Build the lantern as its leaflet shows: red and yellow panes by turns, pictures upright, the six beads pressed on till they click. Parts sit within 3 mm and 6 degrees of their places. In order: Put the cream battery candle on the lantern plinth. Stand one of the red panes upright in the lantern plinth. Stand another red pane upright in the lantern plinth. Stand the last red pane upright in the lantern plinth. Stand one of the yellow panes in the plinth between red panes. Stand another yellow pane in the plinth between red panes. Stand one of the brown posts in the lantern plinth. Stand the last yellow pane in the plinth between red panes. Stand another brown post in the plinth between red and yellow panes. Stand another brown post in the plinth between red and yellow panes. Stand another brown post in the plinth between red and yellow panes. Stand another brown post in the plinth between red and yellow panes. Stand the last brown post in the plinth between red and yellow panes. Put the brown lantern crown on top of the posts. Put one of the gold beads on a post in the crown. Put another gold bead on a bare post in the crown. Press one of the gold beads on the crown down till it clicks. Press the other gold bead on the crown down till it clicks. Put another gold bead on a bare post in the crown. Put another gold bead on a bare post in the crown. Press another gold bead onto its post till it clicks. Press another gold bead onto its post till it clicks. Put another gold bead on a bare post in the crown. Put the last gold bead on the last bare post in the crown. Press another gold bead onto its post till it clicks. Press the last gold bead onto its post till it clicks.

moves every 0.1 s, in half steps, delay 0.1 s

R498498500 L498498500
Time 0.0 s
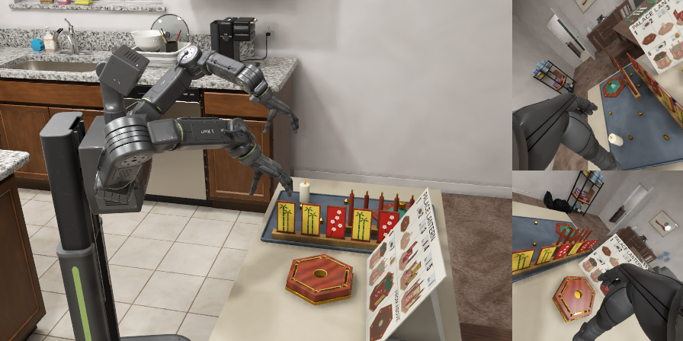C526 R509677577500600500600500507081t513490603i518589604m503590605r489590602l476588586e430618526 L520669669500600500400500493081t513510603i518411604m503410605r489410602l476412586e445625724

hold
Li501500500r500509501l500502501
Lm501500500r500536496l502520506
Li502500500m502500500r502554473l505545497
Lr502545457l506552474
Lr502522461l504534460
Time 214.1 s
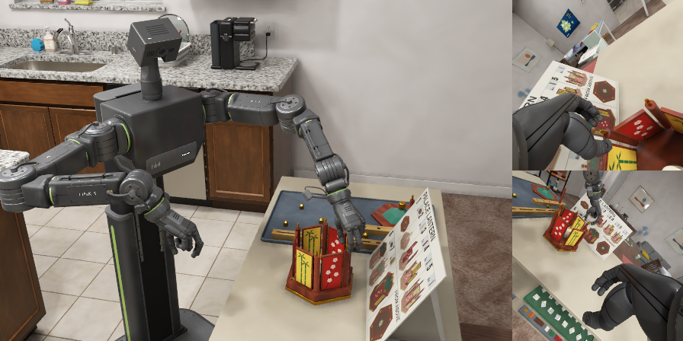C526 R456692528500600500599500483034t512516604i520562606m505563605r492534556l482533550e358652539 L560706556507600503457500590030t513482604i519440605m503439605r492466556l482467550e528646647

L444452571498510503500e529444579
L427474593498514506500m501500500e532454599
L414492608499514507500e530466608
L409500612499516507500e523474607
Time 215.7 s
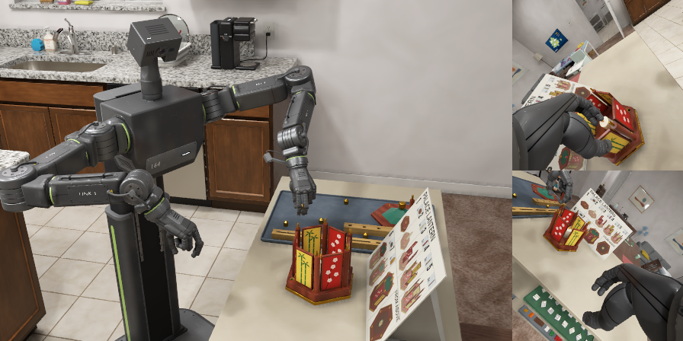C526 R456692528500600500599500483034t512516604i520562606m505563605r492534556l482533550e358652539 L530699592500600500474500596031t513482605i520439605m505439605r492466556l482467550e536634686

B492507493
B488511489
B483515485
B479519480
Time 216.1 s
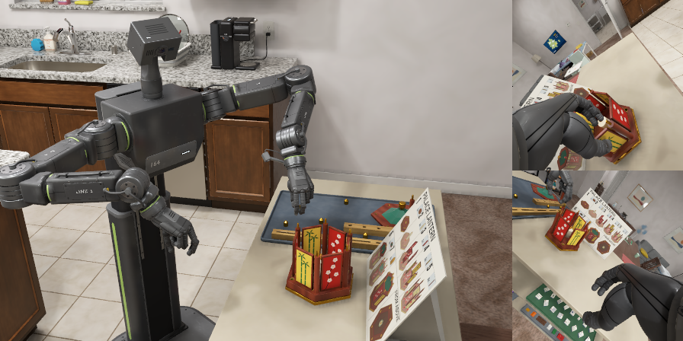C526 R451692533500600500598500480034t512516604i520562606m505563605r492534556l482533550e354652547 L527699594500600500477500597031t513482605i520439605m505439605r492466556l482467550e536634689

B475522477
B471526473
B468529470
B465533466
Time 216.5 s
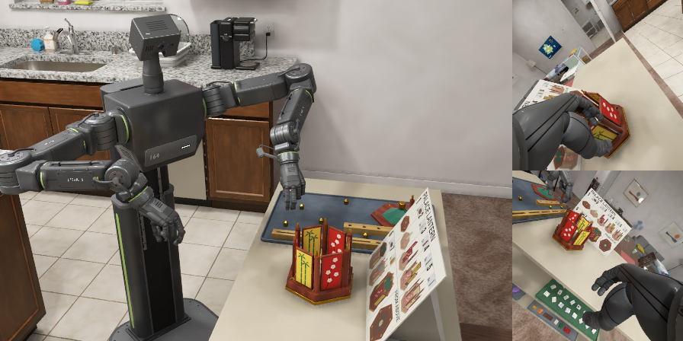C526 R442692545500600500596500474034t512516604i520562606m505563605r492534556l482533550e347652562 L522699600500600500483500599031t513482605i520439605m505439605r492466556l482467550e537634693

B461535464
B458538461
B456541458
B453544455
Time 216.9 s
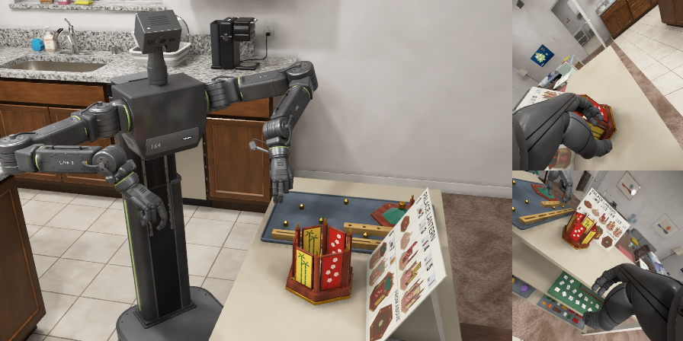C526 R427692568500600500592500462034t512516604i520562606m505563605r492534556l482533550e334652600 L513699613500600500496500600031t513482605i520439605m505439605r492466556l482467550e540634704

B451546454
B449547452
B448549451
B447550449
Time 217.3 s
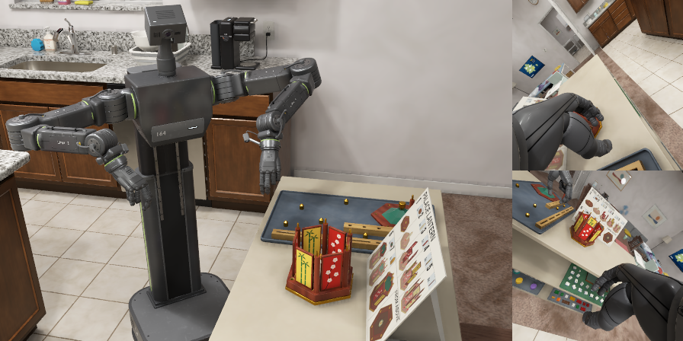C526 R415692592500600500587500451034t512516604i520562606m505563605r492534556l482533550e328652630 L506699627500600500508500600031t513482605i520439605m505439605r492466556l482467550e543634712

B446551448
B445552448
B445552448
B445552447
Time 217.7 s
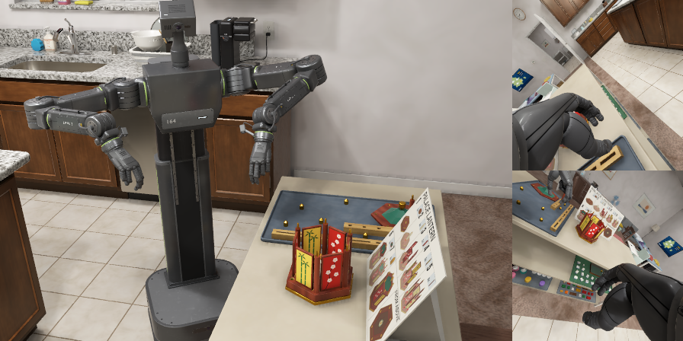C526 R403692629500600500577500436034t512516604i520562606m505563605r492534556l482533550e324652686 L499699647500600500525500597031t513482605i520439605m505439605r492466556l482467550e551634725

B445552448
B446551449
B447550449
B448549450
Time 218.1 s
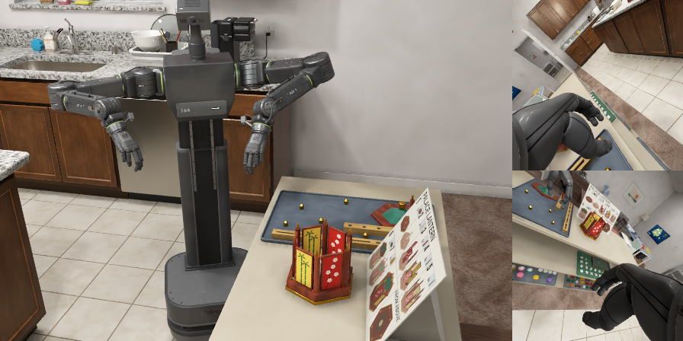C526 R398692662500600500567500425034t512516604i520562606m505563605r492534556l482533550e329652731 L496699665500600500540500592031t513482605i520439605m505439605r492466556l482467550e559634735

B450547452
B452545455
B454543457
B456541459
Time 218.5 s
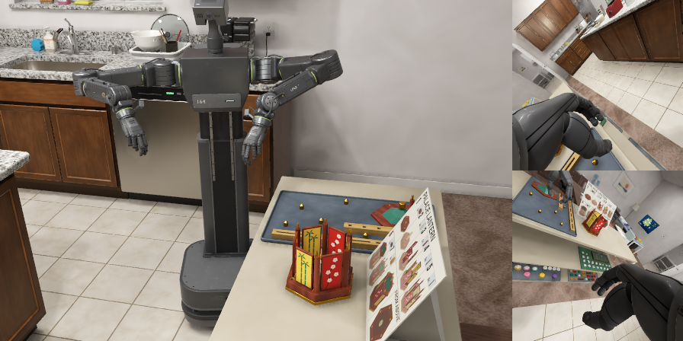C526 R398692689500600500557500418034t512516604i520562606m505563605r492534556l482533550e336652761 L495699680500600500550500586031t513482605i520439605m505439605r492466556l482467550e566634741

B459538461
B462535464
B465531467
B468528471
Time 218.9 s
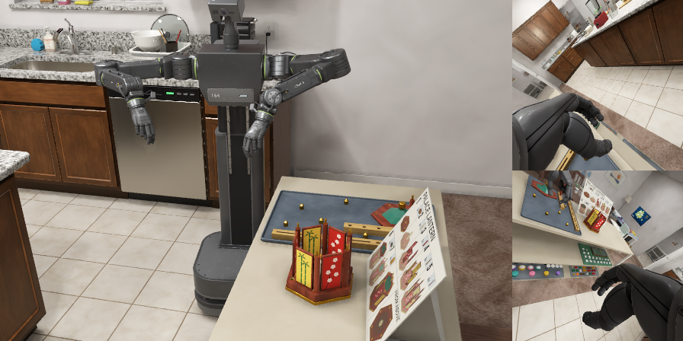C526 R402692716500600500546500411034t512516604i520562606m505563605r492534556l482533550e351652800 L497699696500600500561500579031t513482605i520439605m505439605r492466556l482467550e575634747

B472525474
B476522478
B480518481
B485514485
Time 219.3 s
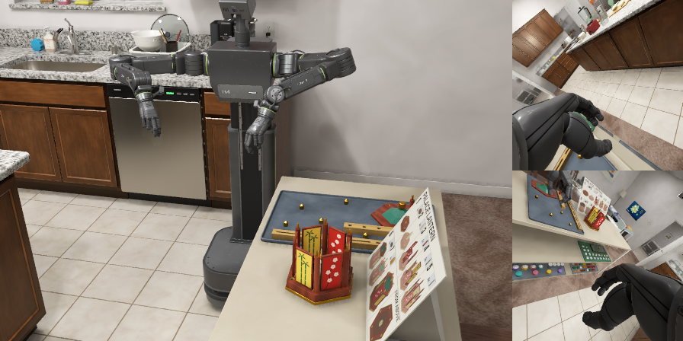C526 R405692729500600500541500409034t512516604i520562606m505563605r492534556l482533550e358652814 L498699703500600500565500576031t513482605i520439605m505439605r492466556l482467550e579634750

B489510489
B493506494
hold
B500504499
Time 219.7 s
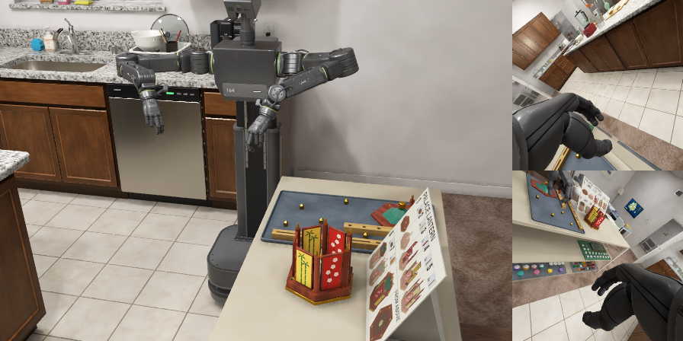C526 R406692735500600500538500408034t512516604i520562606m505563605r492534556l482533550e363652823 L499699706500600500568500574031t513482605i520439605m505439605r492466556l482467550e582634751

B501510500
B501518500
B502526500
B502534500
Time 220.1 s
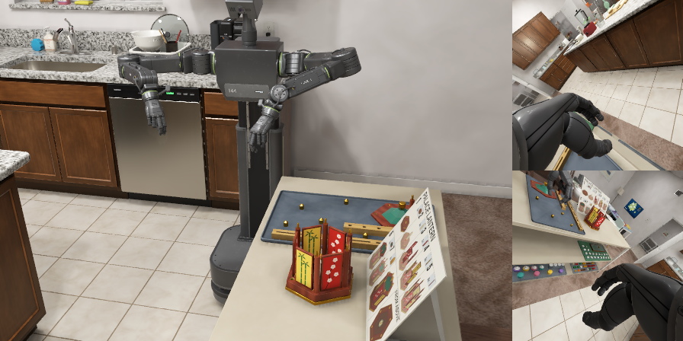C526 R412692733500600500538500408034t512516604i520562606m505563605r492534556l482533550e370652821 L505699704500600500568500574031t513482605i520439605m505439605r492466556l482467550e589634749

B503540500
B503546499
B504552499
B504557499
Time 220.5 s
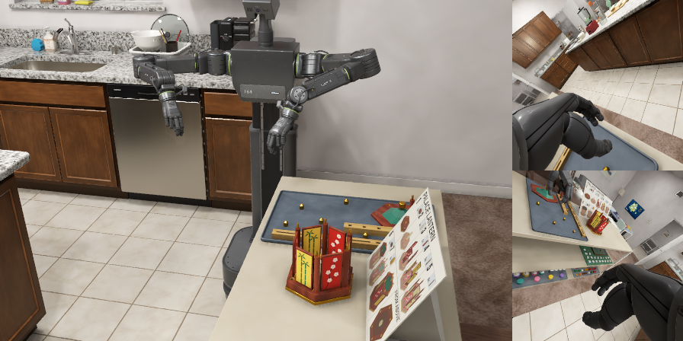C526 R430692728500600500538500408034t512516604i520562606m505563605r492534556l482533550e388652816 L523699699500600500568500574031t513482605i520439605m505439605r492466556l482467550e607634744

B504561500
B504565500
B505568499
B505570499
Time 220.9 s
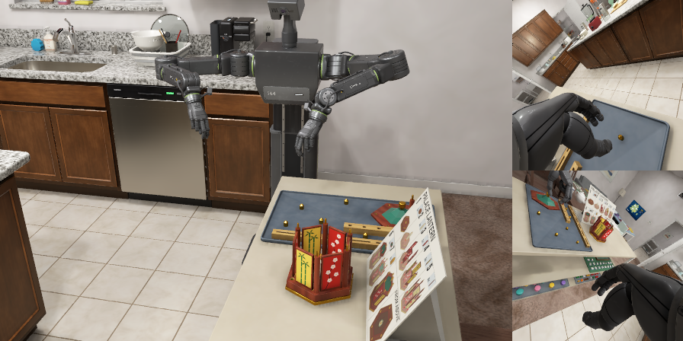C526 R453692721500600500538500407034t512516604i520562606m505563605r492534556l482533550e407652811 L546699692500600500568500574031t513482605i520439605m505439605r492466556l482467550e626634738

B505571499
B505572500
B505571500
B505570499
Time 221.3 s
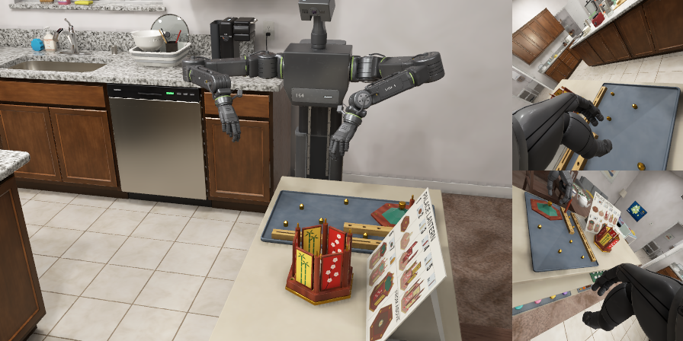C526 R486692711500600500538500407034t512516604i520562606m505563605r492534556l482533550e443652800 L578699682500600500568500573031t513482605i520439605m505439605r492466556l482467550e662634727

B505568499
B504565499
B504560500
B504556500
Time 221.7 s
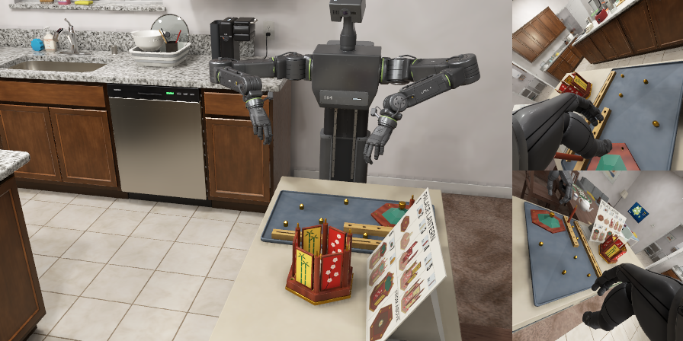C526 R510692705500600500537500407034t512516604i520562606m505563605r492534556l482533550e464652794 L602699675500600500568500573031t513482605i520439605m505439605r492466556l482467550e682634720

B504551499
B503545499
B503539500
B502532500
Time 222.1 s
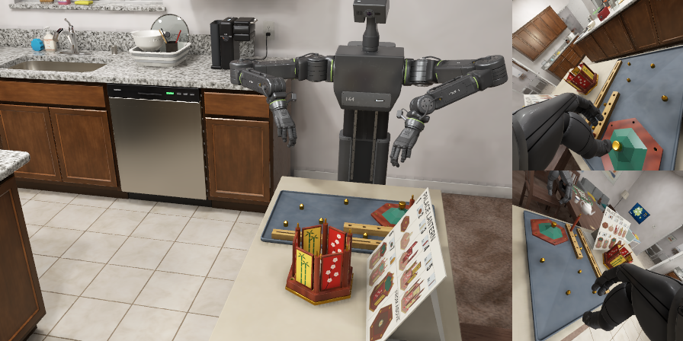C526 R532692698500600500537500407034t512516604i520562606m505563605r492534556l482533550e489652787 L624699668500600500568500573031t513482605i520439605m505439605r492466556l482467550e707634712

B502525500
B501518500
B501510500
hold
